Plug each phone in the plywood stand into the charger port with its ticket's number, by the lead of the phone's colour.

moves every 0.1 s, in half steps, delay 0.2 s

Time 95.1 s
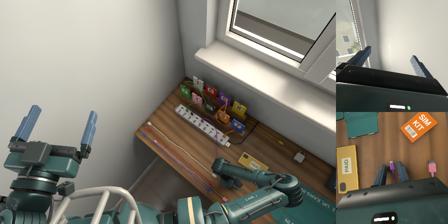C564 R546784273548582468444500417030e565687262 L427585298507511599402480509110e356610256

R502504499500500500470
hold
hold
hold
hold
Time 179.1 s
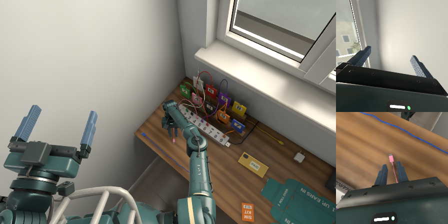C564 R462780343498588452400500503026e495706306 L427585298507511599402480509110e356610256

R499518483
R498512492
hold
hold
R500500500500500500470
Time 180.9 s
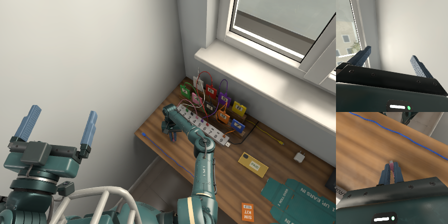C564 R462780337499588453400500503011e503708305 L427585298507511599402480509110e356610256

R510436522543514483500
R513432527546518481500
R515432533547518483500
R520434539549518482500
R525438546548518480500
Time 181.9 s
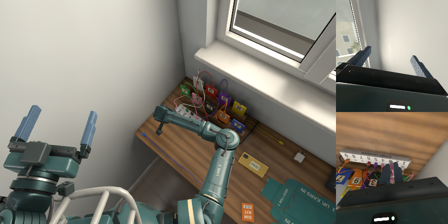C564 R472746355525594524409515539011e523689305 L427585298507511599402480509110e356610256

R552482564549518482500
R553490563549518482500
R552496560546516481500
R547498555541514483500
R547502553530510488500
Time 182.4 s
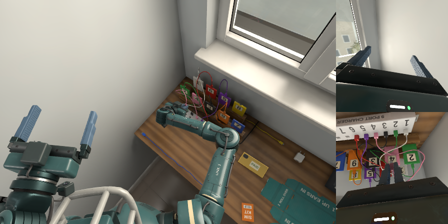C564 R486740373548568556420507559011e523688305 L427585298507511599402480509110e356610256

R546508552516506492500e492504502
R540510543
R529508535
R518506520
R509502511
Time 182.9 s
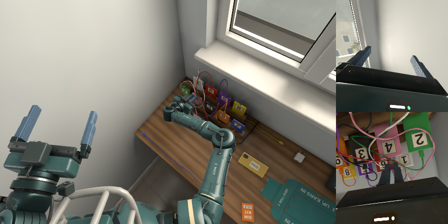C564 R498741387558548565425501566011e520690306 L427585298507511599402480509110e356610256

hold
hold
hold
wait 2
R495502504
R491502509500502500500
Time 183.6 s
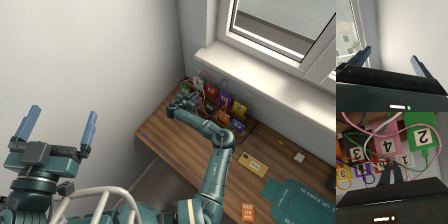C564 R501742390558548565425501566011e520691306 L427585298507511599402480509110e356610256

R490506507
R494508505
R499506503
R504504500
R509502496
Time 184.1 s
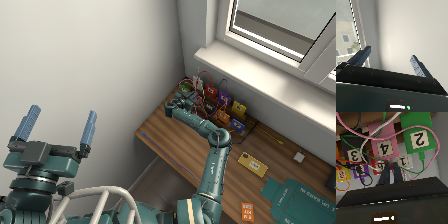C564 R499743392559548565426501567011e517692307 L427585298507511599402480509110e356610256

R515500493
R517500494
R518500496
R518502496
R517500494
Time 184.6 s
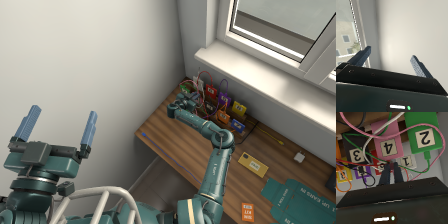C564 R502744391559548565426501567011e520692306 L427585298507511599402480509110e356610256

R515500495
R512500497
R496500500
R484500503
R478500504
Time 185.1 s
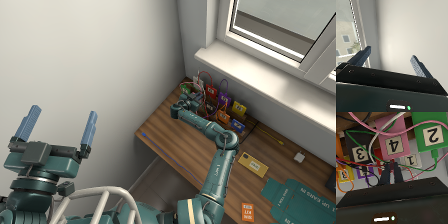C564 R506744390559548565426501567011e524692304 L427585298507511599402480509110e356610256

R478500504
R484498503e487496506
Re494492505
R498498501
hold
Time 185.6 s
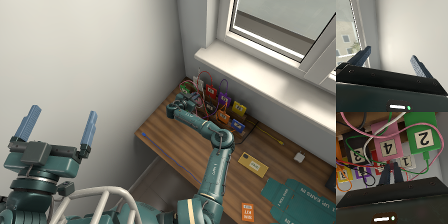C564 R501743390559548565426501567011e520692306 L427585298507511599402480509110e356610256

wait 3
R499500498
R499500498501500497500
R499502498
R500504500
R500506500
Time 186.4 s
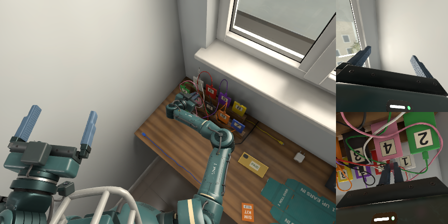C564 R500743390559548565426501567011e519691306 L427585298507511599402480509110e356610256

R500506500
R498506501
R498508501
R500514500499500503500
R500518500497500503500
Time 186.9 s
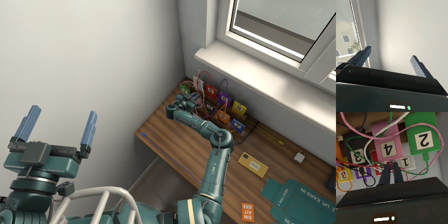C564 R500744390559547565426501567011e519692306 L427585298507511599402480509110e356610256

R500518500
hold
hold
R500522500495498503500
R500528500
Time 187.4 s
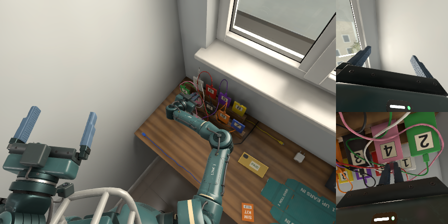C564 R500745390559547565426500567011e518693306 L427585297507510599402480509110e356610256

R500530500494500505500
R500534500492500506500
R500536500
hold
R499526498495498503500
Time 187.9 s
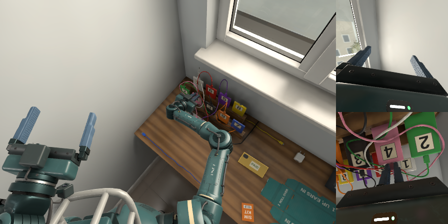C564 R501746390559548565426500567011e518693306 L427585297507510599402480509110e356610256

R499518498496498502500
R500510500498498501500
R500502500
R500500500499500498500
R501498502499500498500
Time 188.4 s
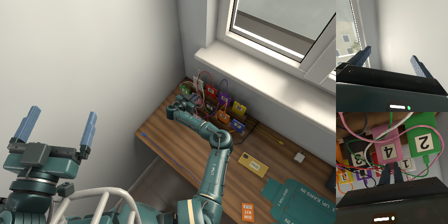C564 R500746390559547565426500567011e519693306 L427585298507511599402480509110e356610256

hold
hold
hold
hold
hold
R500500500502500499510
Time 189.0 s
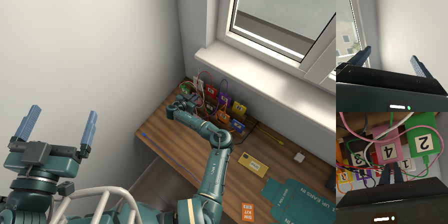C564 R500746390559548565426501567011e519693306 L427585298507511599402480509110e356610256

hold
R499502498
hold
R499500498500500500503
R494496492
R485490483
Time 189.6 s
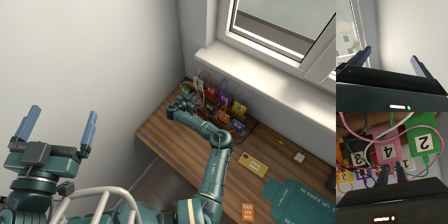C564 R500746390559547565426501567021e519693306 L427585298507511599402480509110e356610256

R468480469e503488501
R453472456498498501500e498482505
R441472448496490500500
R435476446493480499500
R429480447486466498500
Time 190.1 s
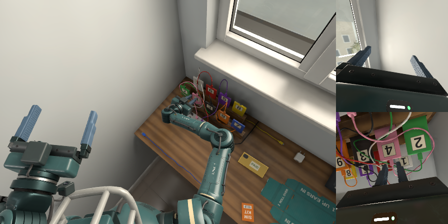C564 R494742384559547566425501566024e519691306 L427585298507511599402480509110e356610256

R423486447481454498500e520480495
R415492449479450498500e516480497
R412498448479448498500e511480499
R409506450479446498500e503488501
R408512452479448498500e493494503
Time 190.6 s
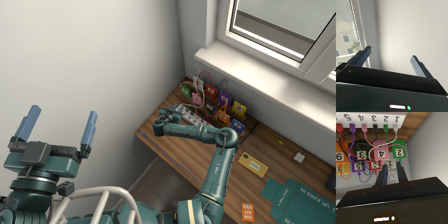C564 R476737371539555574409508541024e523687306 L427585298507511599402480509110e356610256

R404520454480448500500e489498505
R406526458480448500500e485498507
R409536460478446499500e484498508
R412544461478446499500
R417552463479446498500
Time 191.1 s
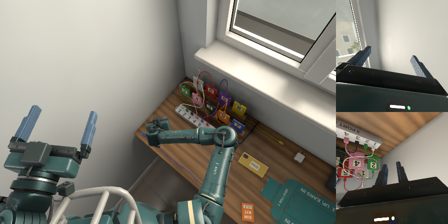C564 R448741356499570571402512487024e521685307 L427585298507511599402480509110e356610256

R423560467480448500500
R433570474480448500500
R443576478482452499500e468516506
R460572485485460500500
R473568490488470499500
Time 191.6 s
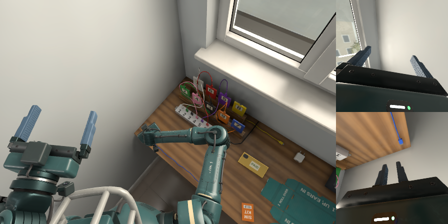C564 R427757347470583547421506439024e514689309 L427585298507511599402480509110e356610256

R485558496493484499500
R491544500
R496528502
R498516501
hold
